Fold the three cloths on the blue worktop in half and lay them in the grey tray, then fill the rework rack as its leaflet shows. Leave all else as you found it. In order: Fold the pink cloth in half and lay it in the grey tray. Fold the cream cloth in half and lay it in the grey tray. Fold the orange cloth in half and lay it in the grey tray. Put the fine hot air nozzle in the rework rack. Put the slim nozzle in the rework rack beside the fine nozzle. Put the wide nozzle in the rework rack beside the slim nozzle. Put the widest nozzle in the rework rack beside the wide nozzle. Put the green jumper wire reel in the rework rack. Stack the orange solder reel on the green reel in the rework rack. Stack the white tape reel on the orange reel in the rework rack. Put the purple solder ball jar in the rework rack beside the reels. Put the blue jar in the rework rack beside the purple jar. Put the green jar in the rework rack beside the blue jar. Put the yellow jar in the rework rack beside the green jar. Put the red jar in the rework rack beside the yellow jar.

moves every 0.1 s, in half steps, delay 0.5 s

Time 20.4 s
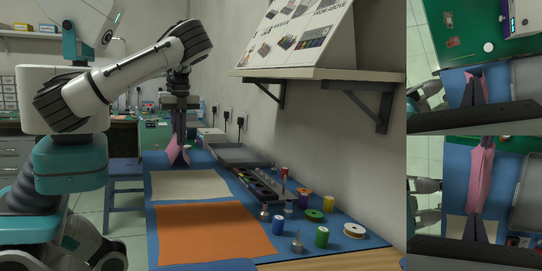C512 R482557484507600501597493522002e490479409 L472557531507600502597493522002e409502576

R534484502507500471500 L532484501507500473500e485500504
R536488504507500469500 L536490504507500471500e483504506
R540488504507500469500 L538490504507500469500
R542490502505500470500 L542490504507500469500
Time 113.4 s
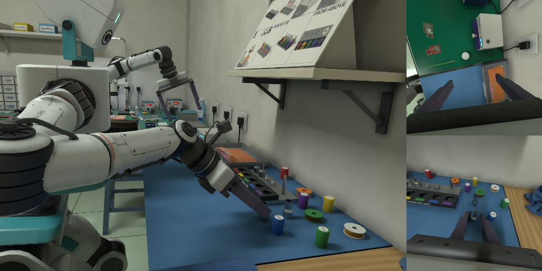C512 R539575393574564518523500403034e448526318 L481542538536593509590463521128e398494577

hold
hold
R500500500500500500494
hold
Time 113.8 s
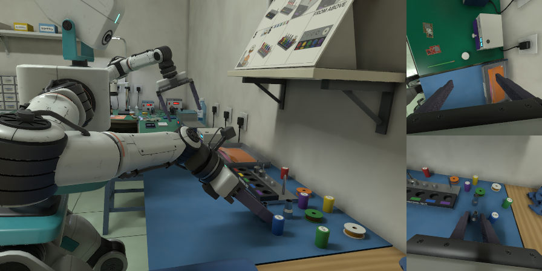C512 R541578394574564518523500403034e451523319 L481542538536593509590463521128e398494577

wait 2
R500500500500500500494
R500500500500500500494
R500500500500500500494
hold
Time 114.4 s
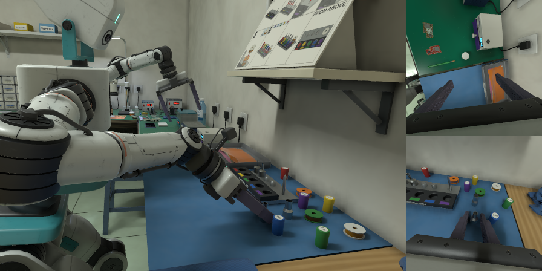C512 R541578394574564518523500403030e451523319 L481542538536593509590463521128e398494577

hold
R500500500500500500494
hold
hold
